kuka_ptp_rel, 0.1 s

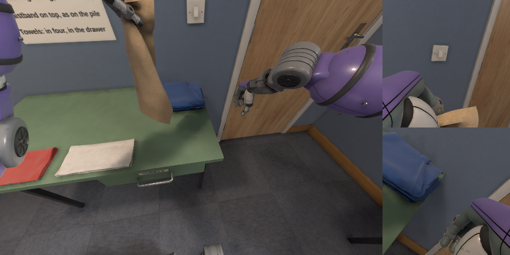R joints 112 69 -81 120 58 -70 55, 523 -254 932, 0 0 -100, 100 0 0, 33, tips 15 23 124, 21 71 126, 4 71 125, -12 71 122. L joints 103 26 -22 101 72 -91 58, 548 45 1198, -6 -71 -70, -98 18 -9, 0, tips 14 -38 125, 20 -52 126, 3 -50 125, -12 -45 121. Torso joints 369. Base. Head -9 49. Camera 181 -13 1245, 65 -10 -75, -15 -99 0

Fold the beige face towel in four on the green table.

R: PTP_REL {A1 -0.01, A2 0.07, A3 0.01, A4 0.03, A5 0.02, A6 0.05, A7 -0.02}
L: PTP_REL {A1 0.03, A2 -0.03, A3 -0.03, A4 0.05, A5 -0.03, A6 -0.02, A7 0.06}
SET_base({forward 0.4, left 0.5, turn_left 0.00})
